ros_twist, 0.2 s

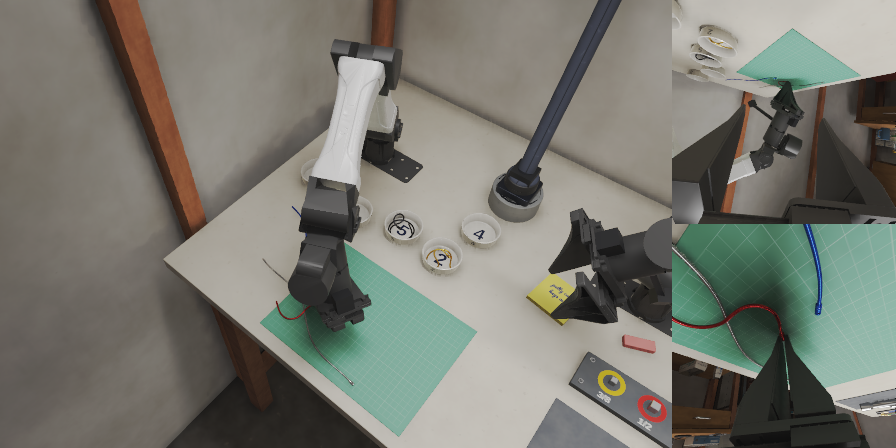R 445 -108 13, 16 32 -93, -90 44 0, 4. L 258 170 158, 37 -68 -63, 88 48 1, 75. Camera 777 185 831, -47 -40 -78, -65 76 -1

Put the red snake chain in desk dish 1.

right_twist: {linear: {x: -0.012, y: -0.046, z: 0.059}, angular: {x: -0.21, y: 0.12, z: -0.04}}
right_gripper: {position: 0.000}
left_twist: {linear: {x: 0.000, y: 0.000, z: 0.000}, angular: {x: 0.00, y: 0.00, z: 0.00}}
left_gripper: {position: 0.075}
